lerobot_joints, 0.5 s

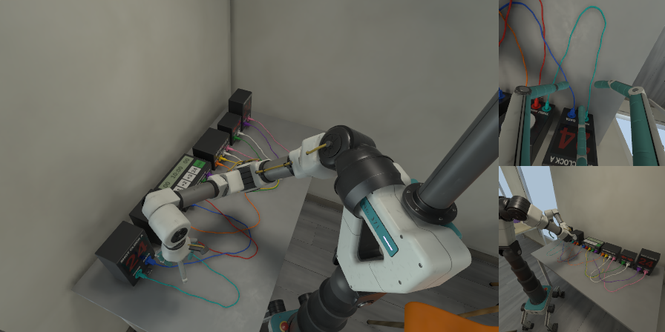R joints 30 32 -27 106 -141 115 172, 479 -194 149, 5 -7 -100, 76 65 -1, 60, tips 0 -36 199, 31 18 200, -32 18 200. Torso joints 480. Base. Camera 370 202 1029, -17 -66 -73, -98 21 4
{"j1.pos": 30.1, "j2.pos": 32.3, "j3.pos": -27.1, "j4.pos": 105.9, "j5.pos": -140.9, "j6.pos": 115.1, "j7.pos": 171.8, "grip.pos": 34, "thumb_x.pos": 0.0, "thumb_y.pos": -36.4, "thumb_z.pos": 199.3, "index_x.pos": 31.4, "index_y.pos": 17.7, "index_z.pos": 199.7, "middle_x.pos": -31.8, "middle_y.pos": 18.1, "middle_z.pos": 200.0, "t1.pos": 480.3, "forward.pos": 0.0, "left.pos": 0.0, "turn_left.pos": 0.0}

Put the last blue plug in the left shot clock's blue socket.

{"j1.pos": 30.2, "j2.pos": 32.4, "j3.pos": -26.9, "j4.pos": 105.9, "j5.pos": -139.9, "j6.pos": 115.4, "j7.pos": 172.5, "grip.pos": 34, "thumb_x.pos": 0.0, "thumb_y.pos": -36.5, "thumb_z.pos": 199.3, "index_x.pos": 31.7, "index_y.pos": 17.7, "index_z.pos": 199.6, "middle_x.pos": -32.0, "middle_y.pos": 18.1, "middle_z.pos": 199.9, "t1.pos": 479.5, "forward.pos": 0.0, "left.pos": 0.0, "turn_left.pos": 0.0}
